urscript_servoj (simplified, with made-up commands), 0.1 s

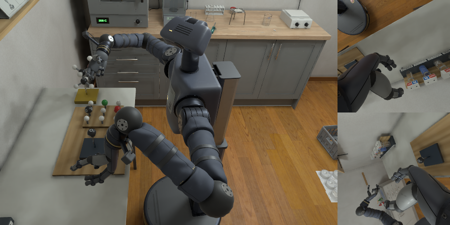R joints 65 70 -49 122 -48 44 -76, 442 -109 422, -14 96 25, 56 29 -78, 58, tips 15 11 124, 23 84 125, 6 84 125, -10 40 66, -22 39 60. L joints 3 93 34 123 -88 95 41, 442 427 402, 93 12 -35, 35 6 93, 58, tips 15 -10 124, 24 -83 125, 6 -83 125, -10 -40 66, -22 -39 60. Torso joints 744. Base. Camera 284 908 1038, -13 -75 -65, -99 14 4
right: servoj([1.1317, 1.2277, -0.8474, 2.1206, -0.8333, 0.7687, -1.3243])
right: rq_move(101)
right: set_thumb([0.015, 0.011, 0.124])
right: set_index([0.023, 0.084, 0.125])
right: set_middle([0.006, 0.084, 0.125])
right: set_ring([-0.010, 0.040, 0.066])
right: set_little([-0.022, 0.039, 0.060])
left: servoj([0.0573, 1.6203, 0.5964, 2.1472, -1.5333, 1.6599, 0.7196])
left: rq_move(100)
left: set_thumb([0.015, -0.010, 0.124])
left: set_index([0.024, -0.083, 0.125])
left: set_middle([0.006, -0.083, 0.125])
left: set_ring([-0.010, -0.040, 0.066])
left: set_little([-0.022, -0.039, 0.060])
set_torso([0.744])
set_base([0.000, 0.000, 0.0000])

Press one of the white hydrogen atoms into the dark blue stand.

right: servoj([0.8837, 1.2441, -0.7437, 2.0793, -0.5247, 0.6768, -1.5379])
right: rq_move(99)
right: set_thumb([0.015, 0.010, 0.124])
right: set_little([-0.021, 0.039, 0.059])
left: servoj([0.0651, 1.4845, 0.5898, 2.1694, -1.5110, 1.6366, 0.9052])
left: rq_move(99)
left: set_index([0.024, -0.084, 0.125])
left: set_little([-0.021, -0.039, 0.059])
set_base([0.000, 0.000, -0.0003])
